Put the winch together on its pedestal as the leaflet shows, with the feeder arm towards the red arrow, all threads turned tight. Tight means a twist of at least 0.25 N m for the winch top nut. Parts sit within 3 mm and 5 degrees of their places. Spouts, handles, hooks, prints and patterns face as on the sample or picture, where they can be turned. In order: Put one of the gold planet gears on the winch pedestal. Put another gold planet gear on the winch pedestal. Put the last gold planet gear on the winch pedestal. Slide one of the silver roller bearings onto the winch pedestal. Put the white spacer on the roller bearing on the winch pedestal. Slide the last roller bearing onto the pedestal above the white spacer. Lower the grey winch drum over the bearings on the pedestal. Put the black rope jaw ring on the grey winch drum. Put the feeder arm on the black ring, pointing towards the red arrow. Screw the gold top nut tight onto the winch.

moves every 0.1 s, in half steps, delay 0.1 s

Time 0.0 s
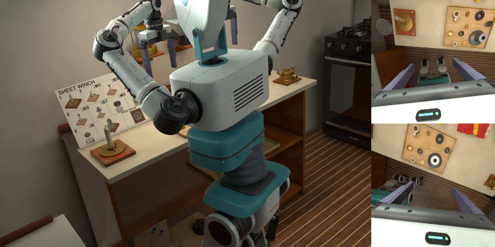C526 R537609661500600500566500575128e603568637 L468610603500600500566500575128e435561538

hold
B500500498
B500500493
B500500486
B500500478
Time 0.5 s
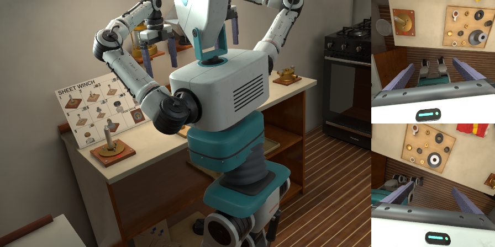C526 R540609660500600500568500574128e606568635 L469610605500600500568500574128e435561540

B500500471
R503500500 L501500501 B500500464
B500500458
B500500452
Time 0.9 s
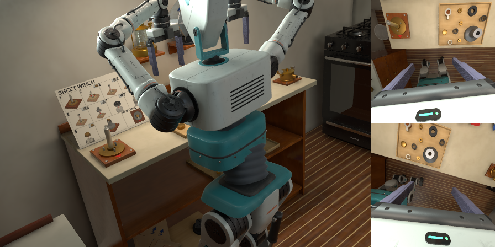C526 R551609659500600500574500567128e613568630 L476610610500600500574500567128e436561547

B500500447
B500500441
B500500436
B500500431
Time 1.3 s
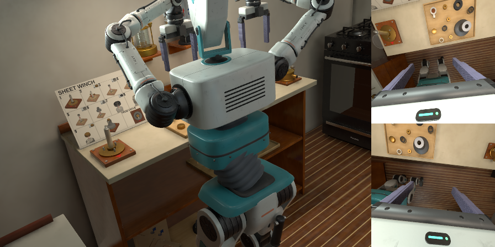C526 R575609652500600500586500552128e631569610 L492610619500600500586500552128e441561567

B500500428
R501500499 B500500425
B500500422
L503500500 B500500419
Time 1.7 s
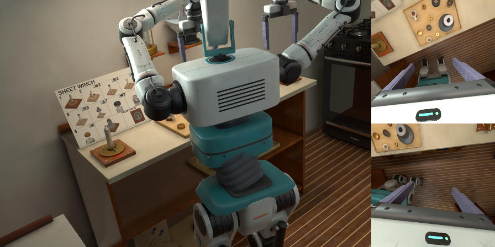C526 R598609641500600500594500534128e643569592 L509610625500600500594500534128e448561581

B500500418
B500500417
B500500417
B500500417
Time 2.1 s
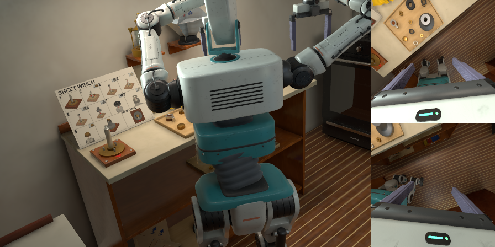C526 R625609617500600500600500506128e655569553 L536610627500600500600500506128e467561604

B500500418
B500500420
B500500422
B500500425
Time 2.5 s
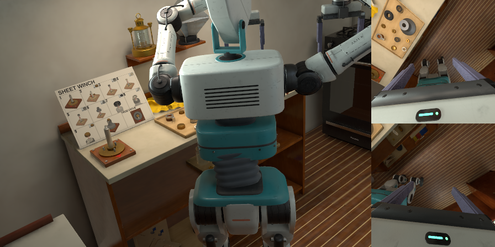C526 R641609594500600500599500484128e657569530 L556610623500600500599500484128e481561614

B500500428
B500500432
B500500437
L499500501 B500500442
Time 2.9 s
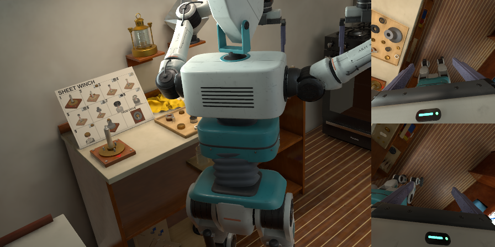C526 R651609569500600500593500463128e653569501 L575610615500600500593500463128e500561623

B500500447
B500500452
B500500459
R500500503 B500500466
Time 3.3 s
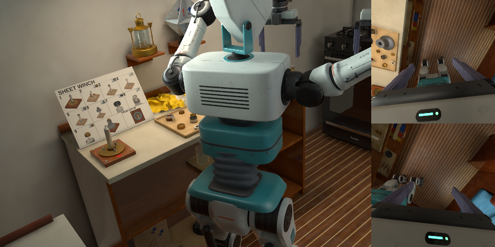C526 R655609549500600500586500449128e645569482 L587610607500600500586500449128e515561627

L499500501 B500500472
B500500479
B500500486
hold
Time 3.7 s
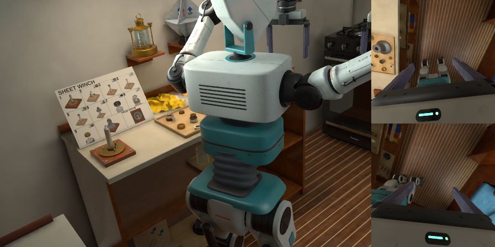C526 R656609540500600500582500443128e640569472 L592610603500600500582500442128e524561628

L499500501 B504500499
B515500500
R502500504 B529500500
B541500500
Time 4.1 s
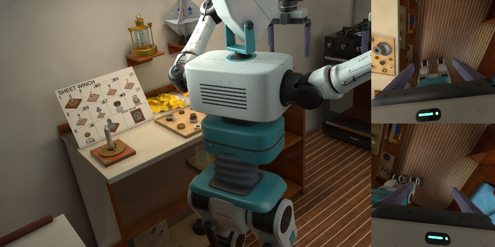C526 R659609543500600500581500442128e643568476 L596609607500600500581500442128e528561633

B551500500
B558500500
B561500500
B561500500
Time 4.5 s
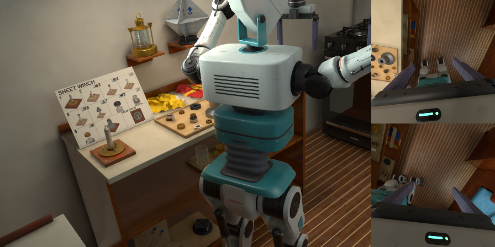C526 R674609564500600500581500442128e657568496 L610610627500600500581500442128e542561653

B559500500
B554500500
B545500499
B534500499
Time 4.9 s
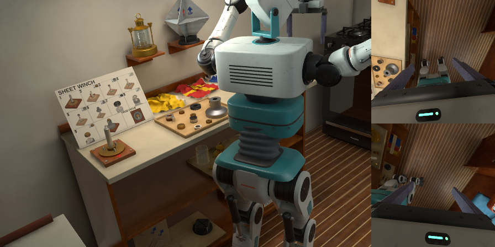C526 R688609584500600500581500442128e671568515 L624610647500600500581500442128e556561672

B521500500
hold
B500500505
B499500513
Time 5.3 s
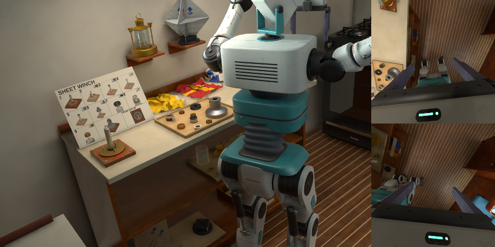C526 R691609588500600500582500442128e675568520 L627610651500600500582500442128e559561677

B500500523
B500500532
L499500501 B501500541
R497500500 B501500549
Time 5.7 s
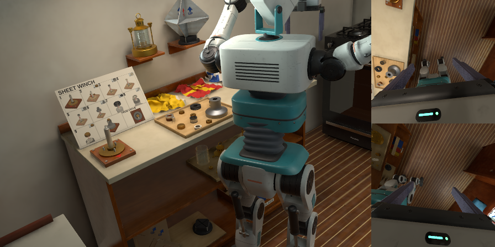C526 R690609598500600500586500449128e678568526 L622610656500600500586500449128e553561676

L499500501 B500500556
R500500503 B500500562
B500500568
B500500572
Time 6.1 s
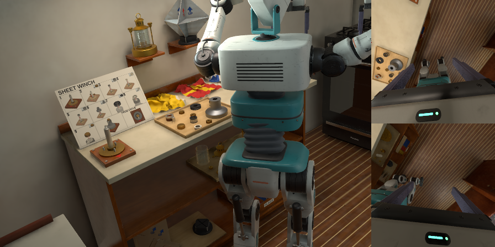C526 R685609620500600500594500465128e686568547 L607610665500600500594500465128e537561673

B500500576
B500500579
R499500501 B500500580
B500500580
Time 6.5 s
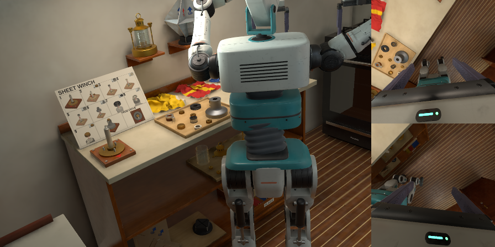C526 R671609651500600500600500491128e691568584 L584610674500600500600500491128e512561662

B500500579
B500500577
B500500574
B500500570
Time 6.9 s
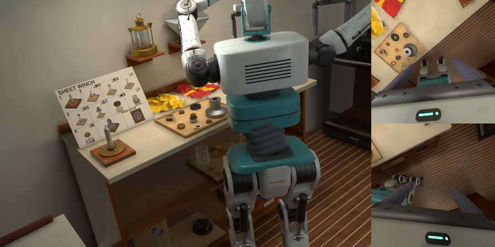C526 R652609674500600500599500514128e687568613 L562610676500600500599500514128e495561647

R501500499 B500500565
B500500559
B500500552
B500500544
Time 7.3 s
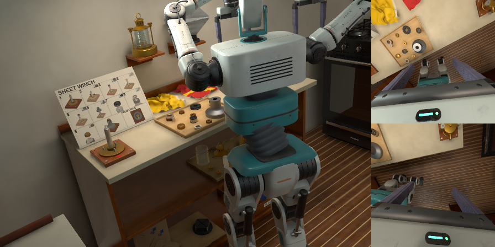C526 R636609687500600500595500531128e681568631 L547610674500600500595500531128e486561636

B500500536
B500500527
R503500500 B500500518
B500500509
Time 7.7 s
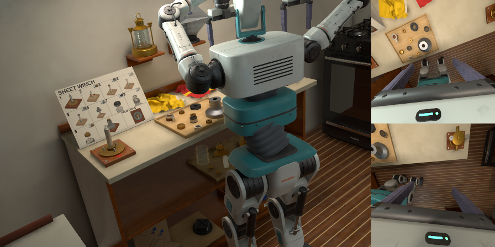C526 R624609694500600500591500540128e674568645 L537610672500600500591500540128e480561626

L503500500
R501500499
hold
hold
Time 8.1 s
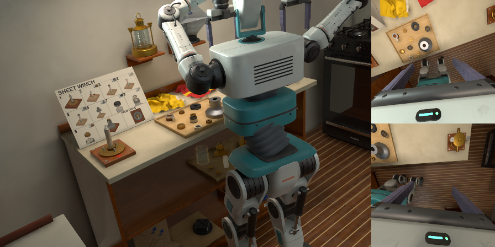C526 R624609694500600500591500541128e674568646 L537610672500600500591500541128e480561626

hold
L500502500
L496510499
L486530498499502501500e481522509
L474554496496506502500e467542519
L466574493496508502500e454560521
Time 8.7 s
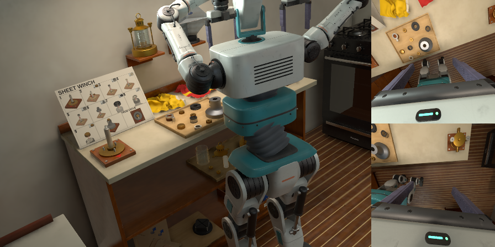C526 R624609694500600500591500541128e674568646 L536613671499600500592501540128e478563627

L463588488497510503500e447574520
L465596482499510501500e444586517
L469594477500510500500e447588511
L473586476501510499500e453584504
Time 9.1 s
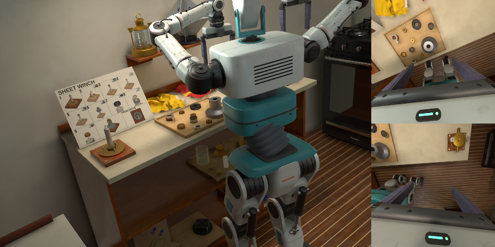C526 R624609695500600500591500541128e674568646 L528631669498600498594503534128e467579631

L480572477503508497500e462574498
L488554481503506497500e471560496
L492534488501504499500e486538498
L497514494
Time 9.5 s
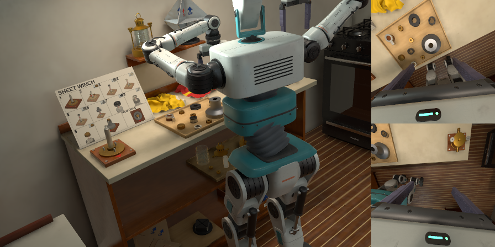C526 R624609694500600500591500541128e674568646 L524647664500600500596500528128e458595631

hold
hold
L488518492500500500460
L472538483500500500460
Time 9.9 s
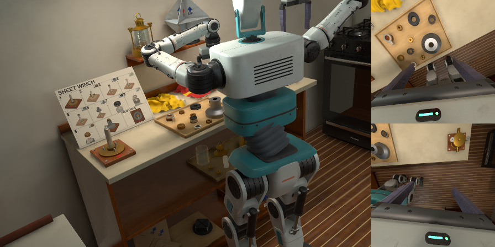C526 R624609695500600500591500541128e674568646 L523649663500600500596500527128e456598630

L461556475500500500460
L456568474
L459576474
L465576479500500500460
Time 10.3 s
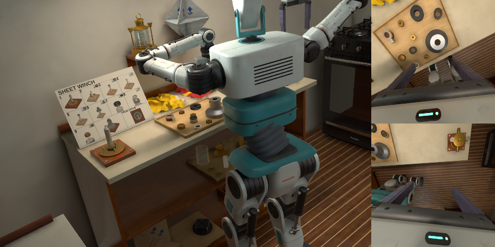C526 R624609694500600500591500541128e674568646 L515663658500600500596500527098e447607622

L472578483500500500460
L480578487499500501476
L488572492
L493562496
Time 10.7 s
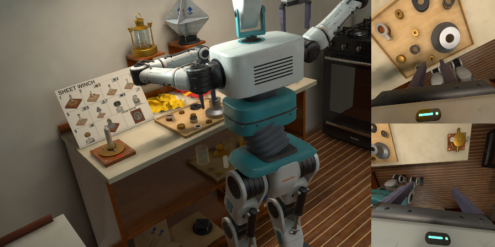C526 R624609694500600500591500541128e674568646 L509678655500600500596500527045e444614618

L497540497
L499518499
hold
hold
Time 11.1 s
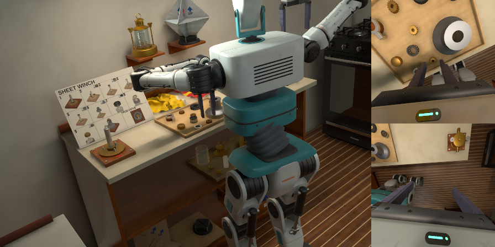C526 R624609695500600500591500541128e674568646 L508687654500600500596500527045e443619617

L501500501
hold
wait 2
L500520500e497502497
L499538499
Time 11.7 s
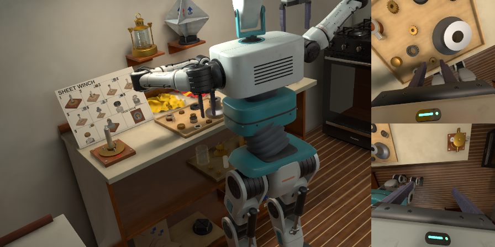C526 R624609694500600500591500541128e674568646 L509689654500600500596500527045e443619617

L499540499
L499532501501500499500
L500518500
hold
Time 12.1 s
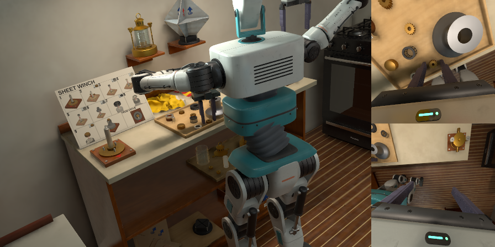C526 R624609695500600500591500541128e674568646 L508696654500600500596500527045e443623616

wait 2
L499498501500500500460
L500500500500500500460
L500500500500500500460
hold
L501500501500500500467
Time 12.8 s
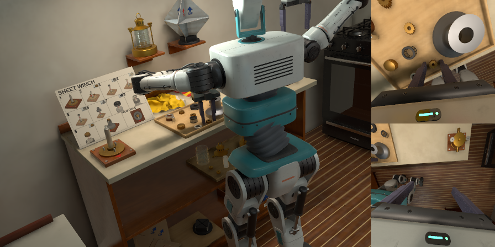C526 R624609695500600500591500541128e674568646 L508696654500600500596500527033e443623616

hold
L500486500
L497460497
L485436492
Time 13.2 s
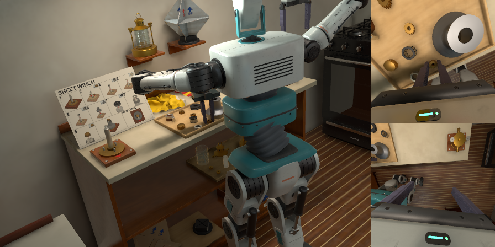C526 R624609695500600500591500541128e674568646 L508695654500600500596500527027e443622616

L465422482499498501500
L445424472499496501500
L426440463500492500500
L413460456500492500500
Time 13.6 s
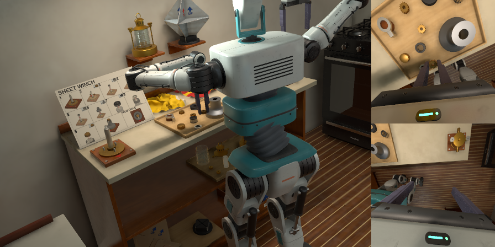C526 R624609695500600500591500541128e674568646 L501679650500600500596500529027e438614610

L407476451497492500500e457482396
L404484451497490500500e465482390
L404488451499490501500
L404488451499490501500
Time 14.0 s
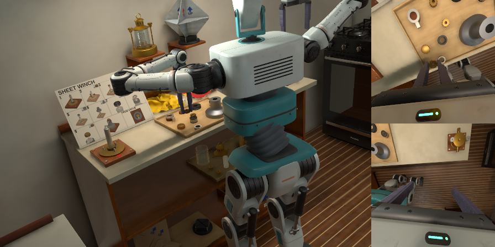C526 R624609695500600500591500541128e674569646 L479672639501600500593499536027e427610580

L404490451499490501500
L404490451499492501500
L404490451499492501500
L404488451500490503500
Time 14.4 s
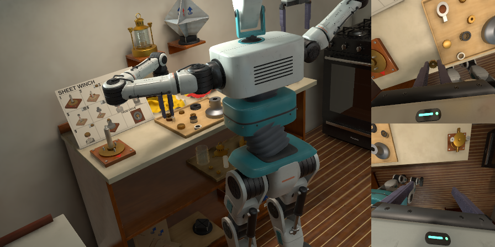C526 R624609695500600500591500541128e674568646 L460670629501600500591499541027e427610562

L404490451501490501500
L404490451500490500500
L404490451499490501500
L404490451499492501500
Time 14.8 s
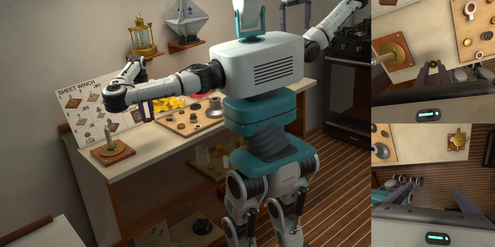C526 R624609694500600500591500541128e674568646 L439668619501600501588499548027e431609544

L404492451499492501500
L407500454499490501500
L411510455500492503500
L420526460500494503500
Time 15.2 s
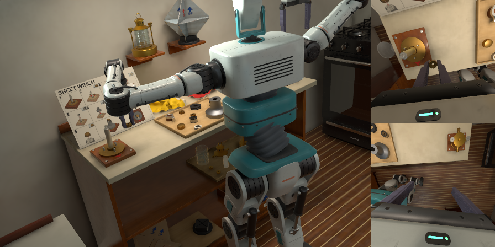C526 R624609694500600500591500541128e674568646 L416667607501600500584499555027e435608534

L432546465
L451560474499498501500
L472566486
L488554495
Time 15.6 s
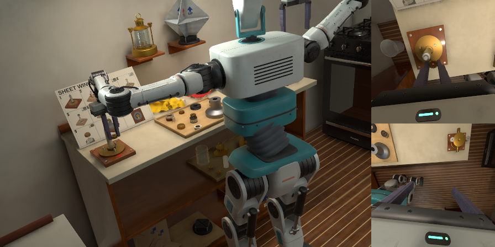C526 R624609694500600500591500541128e674568646 L403676600501600500583500556027e436608532

L497530500
L500510500
L500502500
hold
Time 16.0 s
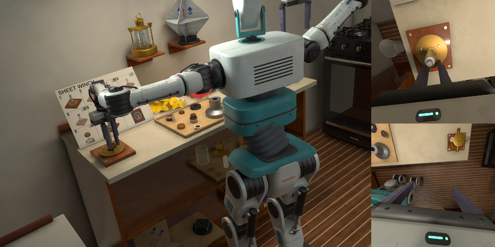C526 R624609695500600500591500541128e674568646 L402684599500600500582500557027e435608533

hold
L501512501
L500522500
L500524500
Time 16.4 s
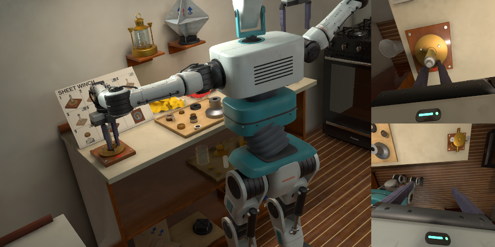C526 R624609695500600500591500541128e674568646 L402686600500600500582500557027e435608533

L500520500
L500518500
L500516500
L500510500
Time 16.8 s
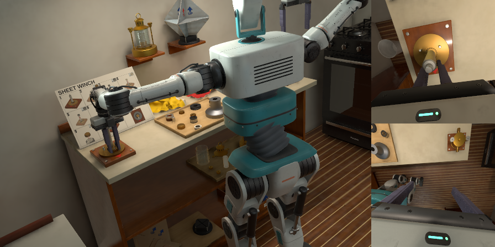C526 R624609695500600500591500541128e674568646 L402690599500600500582500557027e435608534

hold
hold
L500502500500500500514
hold
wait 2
